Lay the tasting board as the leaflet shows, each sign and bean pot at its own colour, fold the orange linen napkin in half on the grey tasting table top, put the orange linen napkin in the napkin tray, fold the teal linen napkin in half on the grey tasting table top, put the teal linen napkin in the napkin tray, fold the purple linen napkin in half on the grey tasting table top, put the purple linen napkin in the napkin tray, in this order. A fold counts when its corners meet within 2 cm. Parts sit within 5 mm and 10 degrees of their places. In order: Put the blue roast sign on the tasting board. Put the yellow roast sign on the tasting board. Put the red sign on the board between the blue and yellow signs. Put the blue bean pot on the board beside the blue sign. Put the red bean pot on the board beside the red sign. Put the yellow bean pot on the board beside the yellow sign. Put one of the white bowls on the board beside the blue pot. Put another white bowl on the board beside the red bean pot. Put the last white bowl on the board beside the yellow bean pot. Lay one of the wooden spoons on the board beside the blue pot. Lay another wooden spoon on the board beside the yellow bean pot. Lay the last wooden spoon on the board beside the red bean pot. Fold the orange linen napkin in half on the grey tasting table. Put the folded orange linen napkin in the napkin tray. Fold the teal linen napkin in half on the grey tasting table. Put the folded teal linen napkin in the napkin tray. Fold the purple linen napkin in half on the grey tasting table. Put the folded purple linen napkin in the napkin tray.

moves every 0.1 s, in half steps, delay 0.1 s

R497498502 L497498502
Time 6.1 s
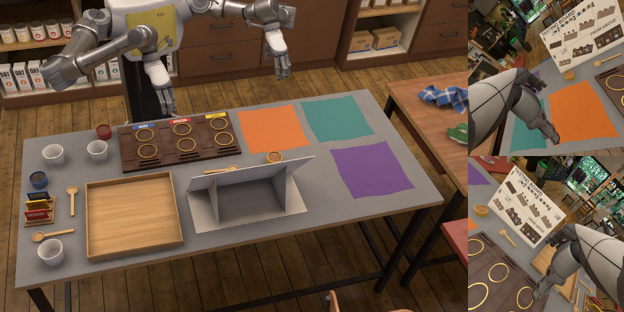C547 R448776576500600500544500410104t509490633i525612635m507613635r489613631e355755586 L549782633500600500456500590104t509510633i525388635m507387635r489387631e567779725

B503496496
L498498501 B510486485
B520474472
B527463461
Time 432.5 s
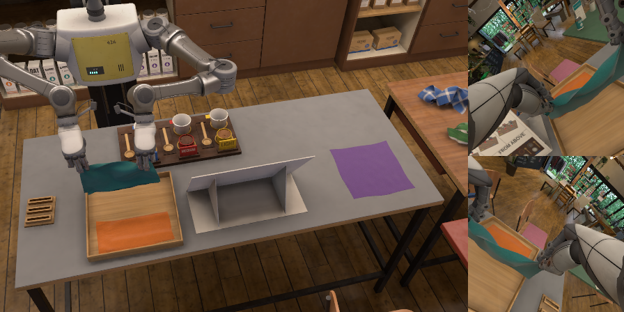C547 R387787503501600495525495403000t517541635i527552635m507552635r489547560e299715565 L434795513501600495488505599000t517456635i527440636m507441636r489453560e498765597

R521528452492500499500t502519493 L520530453492500499500t502479493
R522528449490500497500t502519493e534534475 L523532451492500499500t502479493
R520528450490500497500t502519493 L523530451490500500500t502480492
R520528450490500497500t502519493 L522530449490500500500t502480492
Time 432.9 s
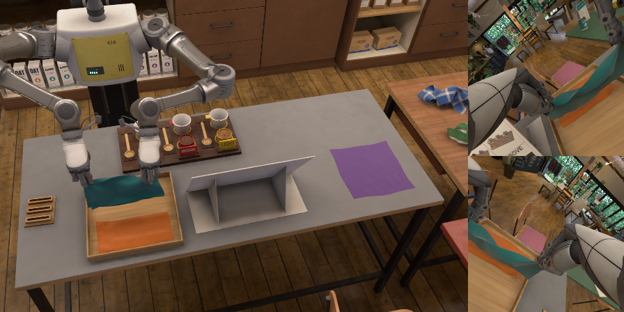C547 R392793492502600490525490404000t517541635i527552635m507552635r489547560e305721560 L439801503501600491488509599000t517456636i527440636m507441636r489453560e497770596

R522528449490500497500t502519493 L520530450489500498500t502480492
R521528447490500497500t502519493 L522530449489500498500t502480492e486520491
R520528450490500497500t502519493 L521532452490500500500t502480492e483520488
R519530459492500496500t502519493 L518532457492500499500t502480493
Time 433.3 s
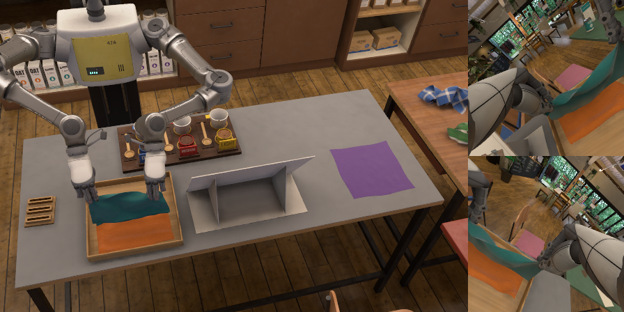C547 R396799482503599485525485404000t517541635i527552635m507552635r489547560e312728555 L443807493502599485488515598000t517456635i527440636m507441636r489453560e494775594

R515534466492500496500t502519493 L515534466492500499500t502480493
R509532478t502519493e522534486 L509534478t502479493
R503532490t502519493 L504534489t502480493
R502530499t502519493 L500530497t502480492
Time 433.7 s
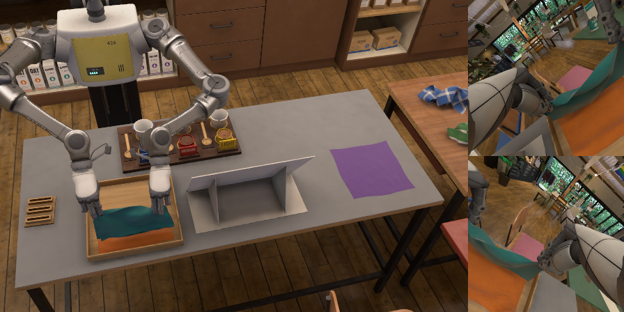C547 R400807473505598481524480405000t517541635i527552635m507552635r489547560e317736552 L447816483502598481488520597000t517456635i527440636m507441636r489453560e492779593

R497530502t502519493 L498530504t502480492
R496524508t502519493 L497526510t502480492
R496522515t502519493 L496522515t502480492
R497516522t502519493 L495516521t502480493
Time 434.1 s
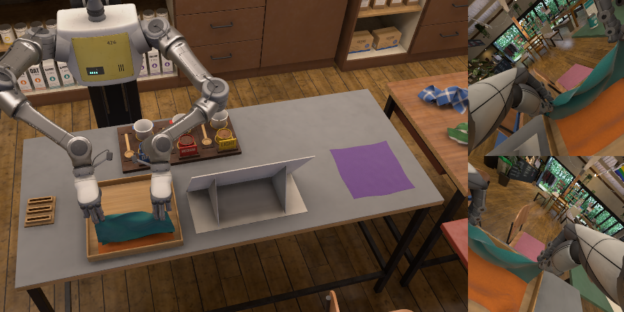C547 R400813473505598480525480405000t517541635i527552635m507552635r489547560e317740551 L447822483503598480488520597000t517456635i527440636m507441636r489453560e492784594

R495512526t502519493 L495512524t502480493
R493512525t502519493 L495510524t502480493
R493514525t502519493 L496514525t502480492
R496516525t502519493 L495518526t502480492
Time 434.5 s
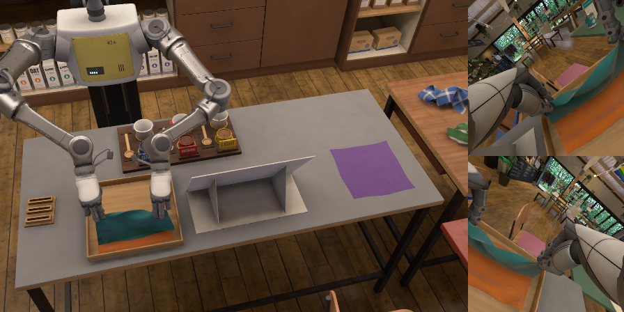C547 R399817477505598480524479405000t517541635i527552635m507552635r489547560e314742551 L446825487502598479488521597000t517456635i527440636m507441636r489453560e494786596

R496518525t502519493e494508499 L496518525t502480492
R493518525t502519493e496510498 L493516525t502480493
R493518525t502519493e496510498 L495518526t502480493
R495518526t502519493 L493518525t502479493
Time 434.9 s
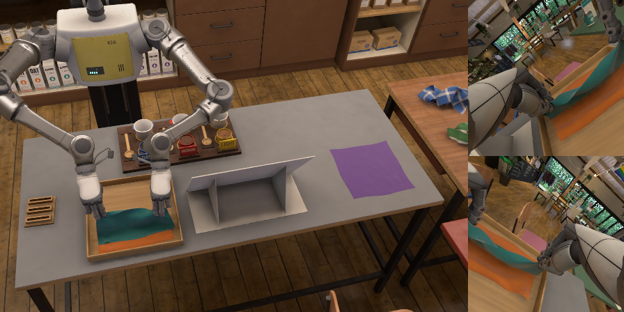C547 R398821482505598480524479405000t517541635i527552635m507552635r489547560e312743551 L445830492503598480488521597000t517456635i527440636m507441636r489453560e496789599

R495518526t502519493 L495518526t502480493
R495518526t502519493 L495518526t502480492
R495518526t502519493 L495518524t502480492
R495518526t502519493 L495520524t502480492
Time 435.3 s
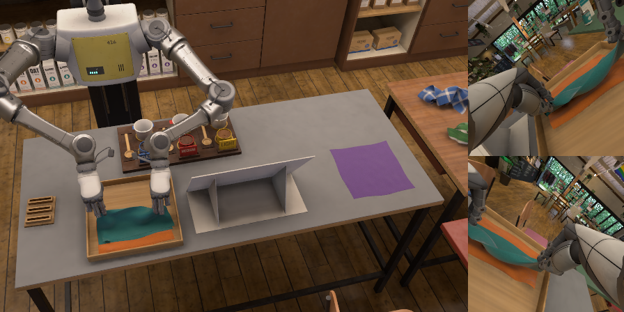C547 R397825487505598480524479405000t517541635i527552635m507552635r489547560e310745550 L444834497503598479488521597000t517456635i527440636m507441636r489453560e498793601

R495518524t502519493 L496518525t502480492e507510510
R495516521t502519493 L495514524t502480493e506506508
R494512519t502519493 L496510518t502480493
R494514519t502519493 L496506511t502480493
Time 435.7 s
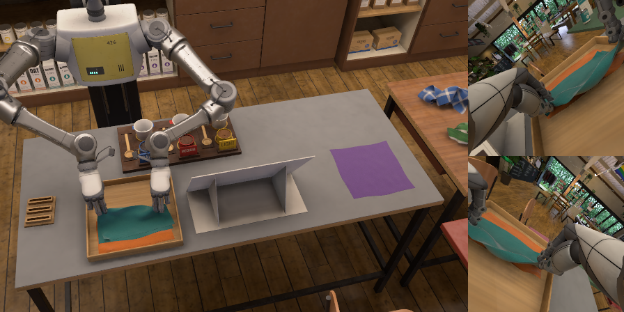C547 R396829492505598480524479405000t517541635i527552635m507552635r489547560e308748550 L443838502503598479488521597000t517456635i527440636m507441636r489453560e500795604

R494516519t502519493 Lt502480492
R494518519t502519493e503512498 Lt502480492
R495516521t502519493e503512498 Lt502480492
R497516522t502519493e499510498 L500496503t502480493
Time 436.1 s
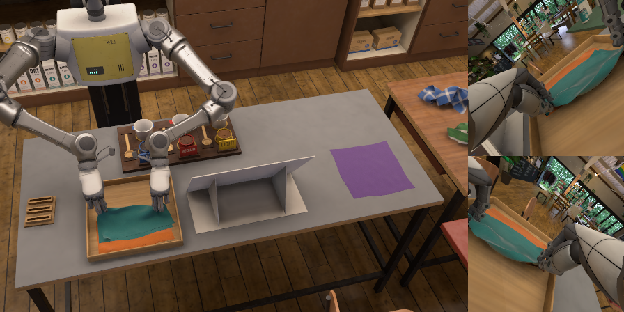C547 R395832495505598480524479405000t517541635i527552635m507552635r489547560e307750550 L443839503503598480488520597000t517456635i527440636m507441636r489453560e500796604

R494516522t502519493 Lt502480493
R494518522t502519493 Lt502479493
R495518521t502519493 L500498503t502480493
R495518521t502519493 L498498504t502480492
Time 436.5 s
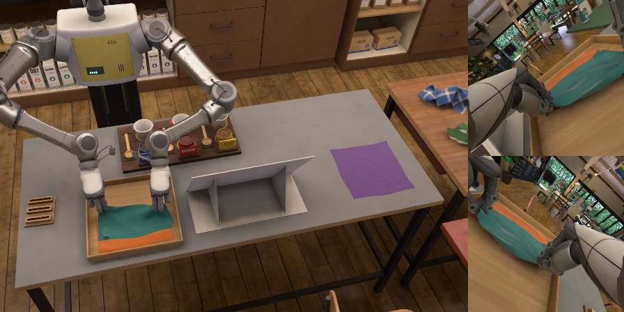C547 R394836500505598480524479405000t517541635i527552635m507552635r489547560e306752550 L443839503502598480488520597000t517456635i527440636m507441636r489453560e500795604

R495516521t502519493 Lt502480492
R497508512t502519493 Lt502480492
Rt502519493 Lt502480492
Rt502519493 Lt502480493
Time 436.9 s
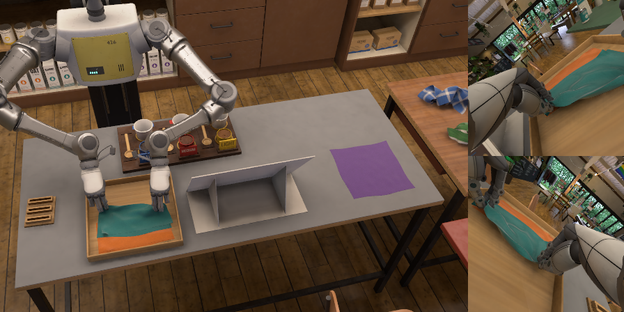C547 R394840503505598480524479405000t517541635i527552635m507552635r489547560e306754549 L443839504503598480488520597000t517456635i527440636m507441636r489453560e500796604

Rt502519493 Lt502480493
Rt502519493 L500498503t502480493
R498500504t501510496i498500500m500501499r500499503 L499498506t501489496i498503498m500502497r500501502
R496502508t499494499i500514502m500515501r500497507 L497500510t498507499i499491500m500490499r500503507
R497502510t497483499i500522501m500522500r500498506 L497500510t497519499i500484500m500482500r500502506
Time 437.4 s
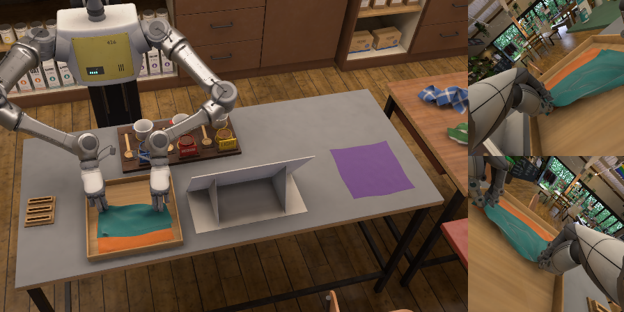C547 R393840503505598480524479405000t517542634i526554636m507554635r489546562e306755549 L443839504502598480488520597000t517456635i526439636m507440635r489454562e500796605

R497502510t497480500i501523499m500520500r500498507 L498500511t496522499i500483499m500483500r500502508
R499502508t498488500i499514499m500512500r500499505 L498500511t498514499i500490499m500491500
R498500507 L497498512t499505500i500496500
R499498506 L496498511
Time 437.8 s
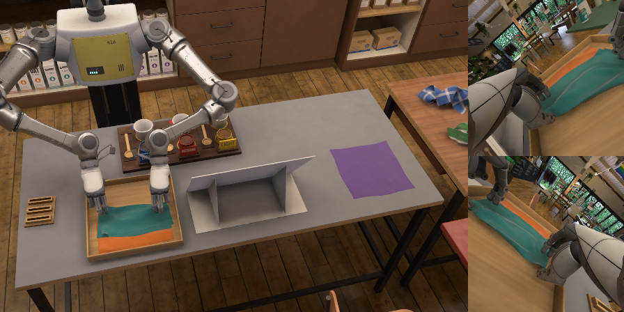C547 R393841505505598480524479405037t514524634i526578636m507577635r489543570e305755549 L442839506502598480488521597038t514476634i526422635m507422635r489457571e501796606

R498496507 L497498510
R498494507 L498496511
R498490507 L498494511
R499486506e506488501 L497494512
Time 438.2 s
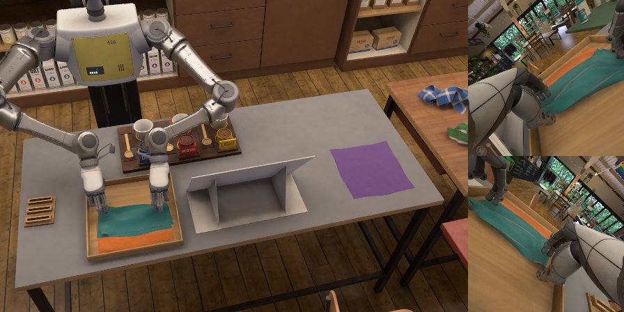C547 R393840506505598480524479405038t514523634i525578636m507578635r489543571e305755550 L442839508502598480488521597039t514477634i526421636m507422635r489457571e501797606

R499486506 L496494511
R499490506
hold
hold
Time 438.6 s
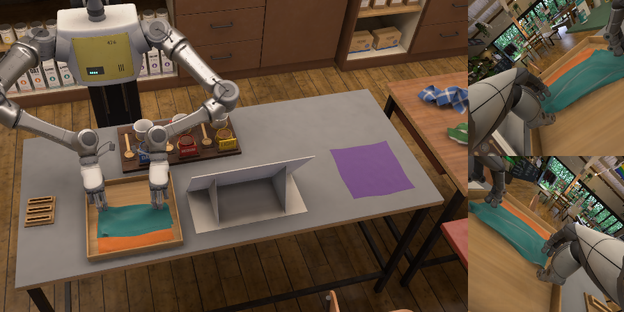C547 R393838506506598480524479405038t514523634i525578636m507578635r489543571e305753550 L442838509502598480488521597039t514477634i526421636m507422635r489457571e502796607

hold
L500498503
L500496503
R498488504 L499488506
R498478507 L498478507
R497468510 L497468510
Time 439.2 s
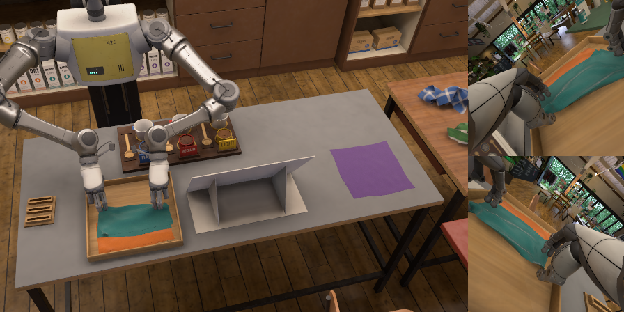C547 R393838506505598480524479405038t514523634i525578636m507578635r489543571e304752550 L442838510502598480488520597039t514477634i526421636m507422635r489457571e502796607

R497464510 L497462510
R499460508 L497460510e504476495
R499462508 L498460507e504474495
R497464510 L498464507e505476496
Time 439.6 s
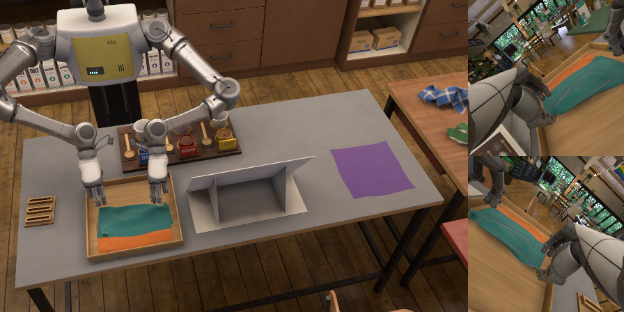C547 R392831508506598480524479405038t514523634i525578636m507578635r489543571e303748551 L441831511502598479488521597039t514477634i526421636m507422635r489457571e503792607

R498468507 L498470507
R498476504 L498476507
R498482504e502486503 L501482504
Re506492501 L500490503
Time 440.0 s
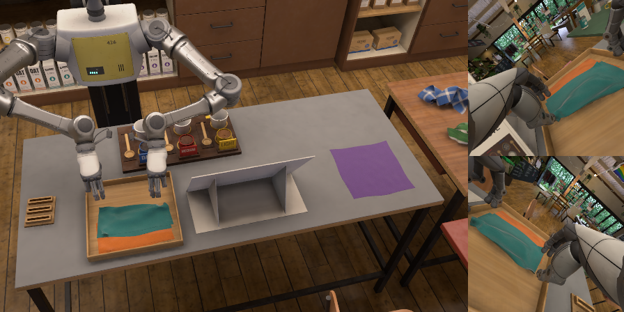C547 R392824509505598480525479405038t514523634i525578636m507578635r489543571e301743552 L441824512502598480488521597039t514477634i526421636m507422635r489457571e504788606

hold
L498498501
hold
hold
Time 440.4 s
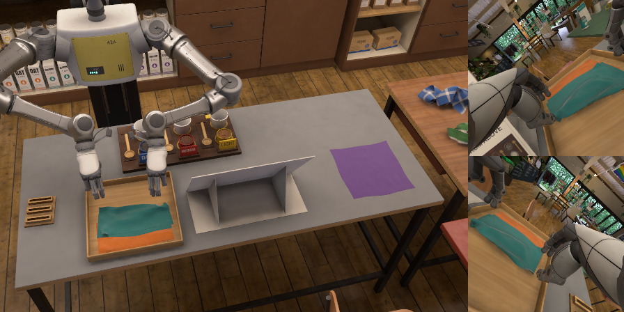C547 R392823509505598480524479405038t514523634i525578636m507578635r489543571e302742553 L441823512502598480488520597039t514477634i526421636m507422635r489457571e504787606

hold
R500502497501500502500t499497500i500504500m500504500 L500500500t500502500i500498500m500497500
R503508490504500502500t499493500i500507500m500507500 L503504498506500501500t499506500i500494500m500494500
R504512485508500501500t498490500i500510500m500509500 L505512494511500502500t499509500i500491500m500491500
R504514482511498502500t498489500i500510500m500510500 L507516490513498500500t498510500i500490500m500490500
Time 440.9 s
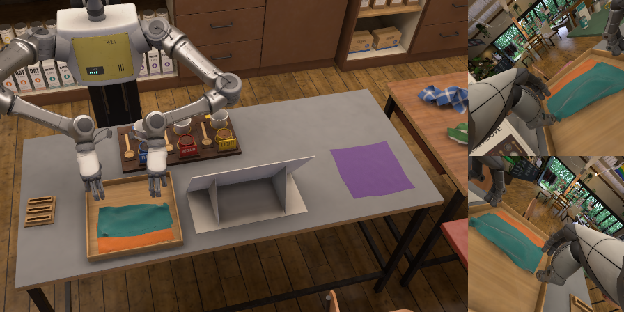C547 R392824508505598481525481405045t514520634i525582636m507582635r489543571e302742552 L441824512502598481488519597044t514479634i526419636m507419635r489457571e504787606

R505516479510500503500t498489500i500510500m500511500 L509518488514498502500t498511499i500490500m500489500
R503516480510500503500t498490500i500510500m500511500 L510518490516498501500t498511499i500490500m500489500
R504514482510500503500t499492500i500509500m500509500 L510518490516498501500t498510500i500491500m500491500
R504514482508500501500t499495500m500505500e526502495 L509516488516498501500t499506500i500494500m500494500
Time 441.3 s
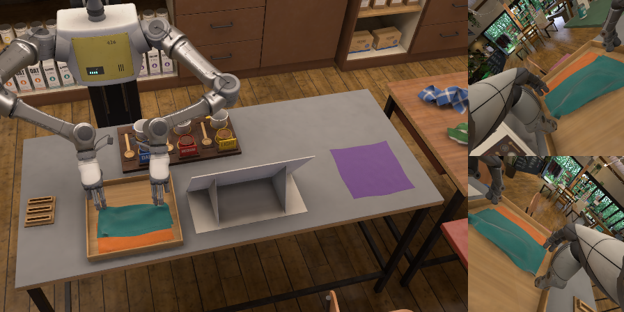C547 R393828504503599489525489404073t511506634i525595636m507596635r489543571e305743552 L443828510501600492487508599071t512493634i526405636m507405635r489457571e502786603

R505514479508500501500e526502495 L509516488514498502500
R505514479510500503500 L508518491514498502500
R506514481510500503500 L506518495511498502500
R503514480510500503500 L503514498
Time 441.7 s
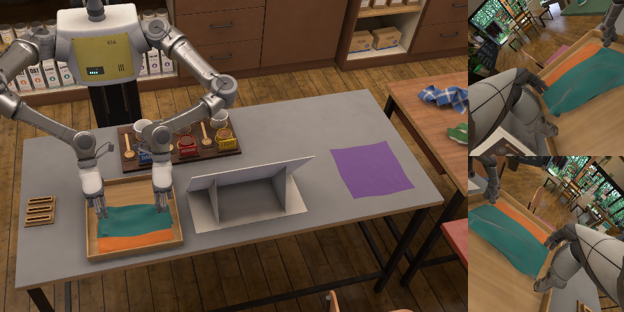C547 R394831500501600496525495403083t511501634i525601636m507601635r489543571e310743551 L445832508500600502486498599083t511499634i526400636m507399635r489457571e499785601

R504516482508500501500 L502512499503500500500
R504514482508500501500 L498512501
R502514486507500502500 L498512501
R501514492504500502500 L500510503
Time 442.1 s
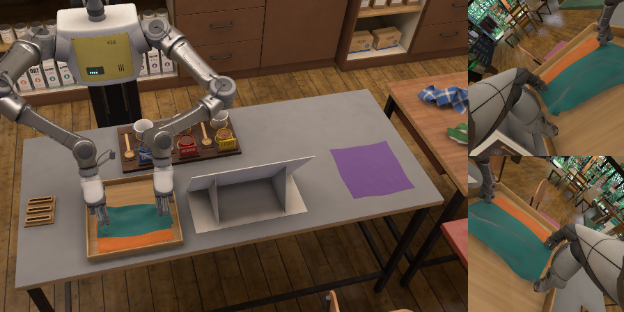C547 R395836496499600504526504403083t510501634i525601636m507601635r489543571e314745550 L446836507499600507485493599083t511499634i526400636m507399635r489457571e498786600

R500514497 L500510503
R500512500500500500500 L500510503
R498510501 L498510501
R498508501 L498510501
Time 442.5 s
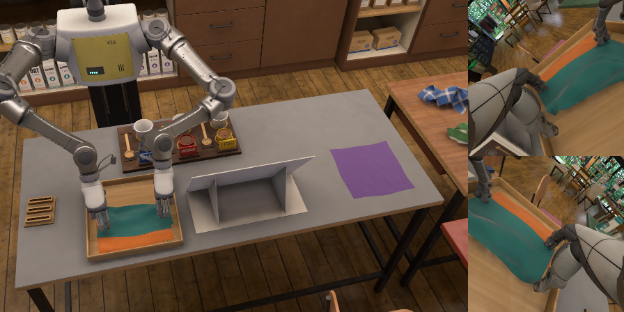C547 R396839494498600506526507404083t510501634i525601636m507601635r489543571e316747550 L446839507499600507485493599083t511499634i526400636m507399635r489457571e498788600

R500508503 L498512501
R500510503 L498512501
R500510503 L500510503
R498508501 L500508503
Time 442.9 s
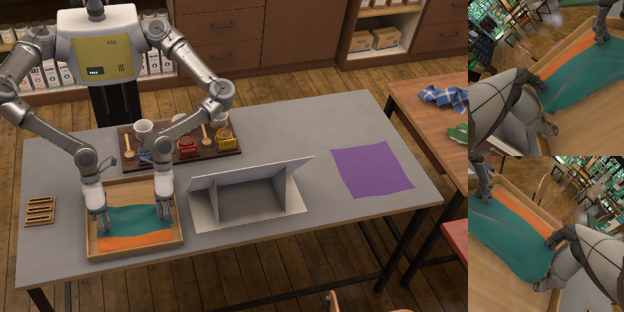C547 R396841494498600506526507404083t510501634i525601636m507601635r489543571e316748549 L446841507499600507485493599083t511499634i526400636m507399635r489457571e498789600

R498504501t500502500m500498500 L500504503
Rt500507500i500497500m500496500r500500498
Rt500509501m500495500r500500497
Rt500506500i500496500r500500497
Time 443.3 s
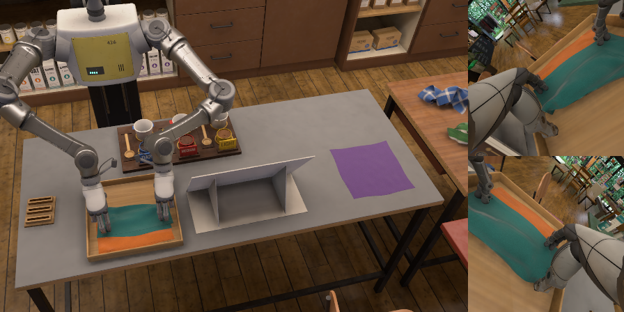C547 R396843494498600506526507404079t511504634i525600636m507599635r489543570e316750549 L446843507499600507485493599083t511499634i526400636m507399635r489457571e498790600

Rt500502500m500497500r500500497
Rr500500497
Ri500498500m500498500r500501498
hold
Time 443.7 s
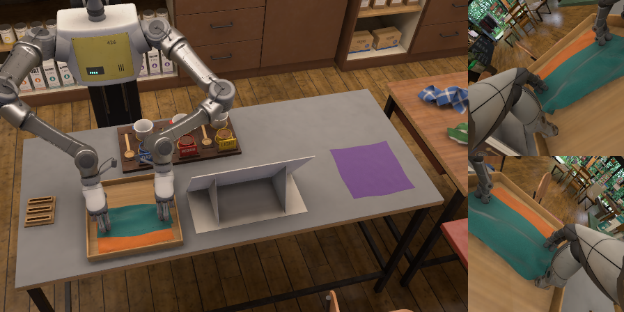C547 R396843494498600506526507404070t512509634i525596636m507595635r489543567e316750549 L446843507499600507485493599083t511499634i526400636m507399635r489457571e498790600

Rr500501501
Rr500500502
Rt500499500r500500502
Rr500499502 L498500501
R498500504
R495500504r500500502 L496500498
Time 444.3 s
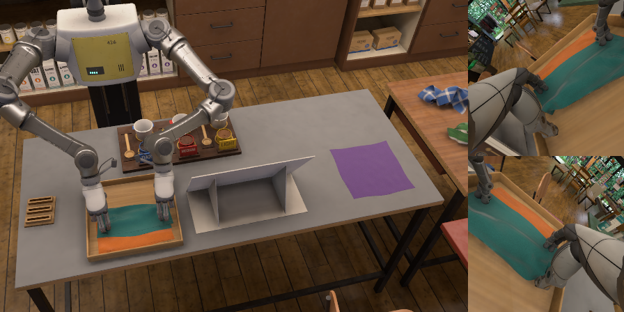C547 R396843494498600506526507404070t512508634i525595636m507594635r489544568e316750549 L446843507499600507485493599083t511499634i526400636m507399635r489457571e498790600

R492498503 L496498495
R492498503 L495498494
R494498505 L495498494
R494500505e503498500 L495498494e490494490
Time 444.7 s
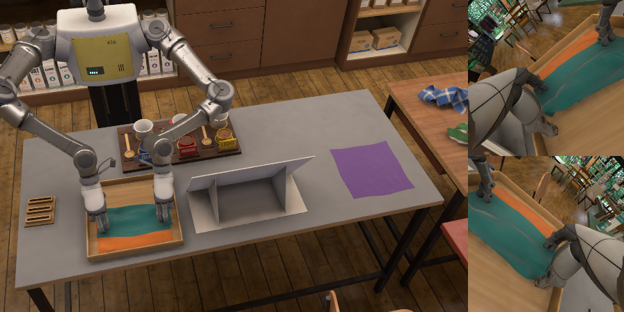C547 R395843494498600506526506404070t512508634i525595636m507594635r489544570e315750549 L445843505499600507485493599083t511499634i526400636m507399635r489457571e497790600

R492498503 L495498494
R492498503 L495498494
L495498494
R495498504
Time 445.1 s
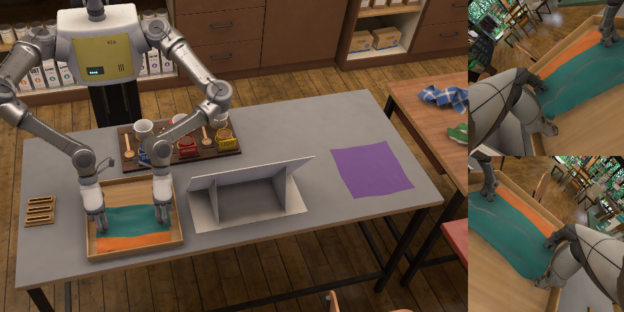C547 R393843495498600506526507404070t512508634i525595636m507594635r489544570e315749549 L445843504499600507485493599083t511499634i526400636m507399635r489457571e495789598

R497498502
hold
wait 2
R498492501 L498492501
R498484501 L498484501m499500501
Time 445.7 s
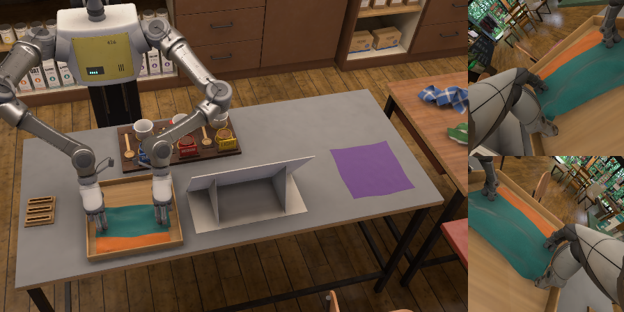C547 R393843495498600506526507404070t512508634i525595636m507594635r489544570e314749549 L444843503499600507485493599083t511499634i526400636m507399635r489457571e495789598

R500478503 L500476503
R499476506t499495499i500504500m500505500r500499502 L499474506m500501500
R498472511497500500500t499493499i500506500m500507500 L496472511497500500500
R499468516496500498500m500506500 L493468518494500499500
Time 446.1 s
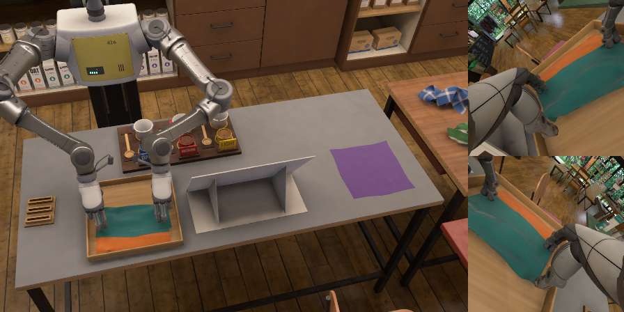C547 R393839495498600506525507404072t511507634i525596636m507595635r489544570e314746550 L444839504499600507485493599083t511499634i526400636m506399636r489457571e495788598

R498466521493500498500 L491464524492500499500m500499500
R496464525492500499500 L490464530492500499500
R496464528492500499500e488480507 L490464530492500499500
R496464528492500496500e486478508 L490464530492500499500
